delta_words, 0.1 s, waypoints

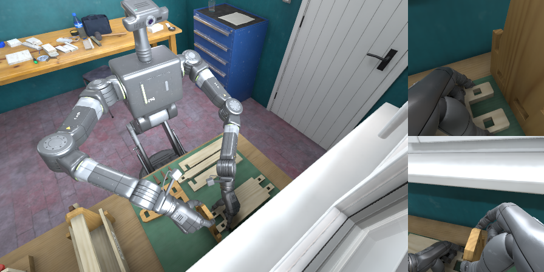R 16 666 238, 54 75 39, 59 0 -81, 36, tips 14 11 124, 14 79 125, 6 45 63, -10 43 56, -22 42 51. L 80 856 282, -38 88 -28, -60 0 80, 57, tips 15 1 125, 15 -96 126, 6 -45 63, -10 -43 56, -22 -42 51. Base. Camera 880, 1 75 66, 100 -1 0

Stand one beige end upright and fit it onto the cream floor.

R right 2 near 3 tipaway 0 close 15t502522497i503479496m500500500r500500500l501499501 L right 0 cw 1 close 15t500491501i500510502m500500500r500500500l501502501 B500500500
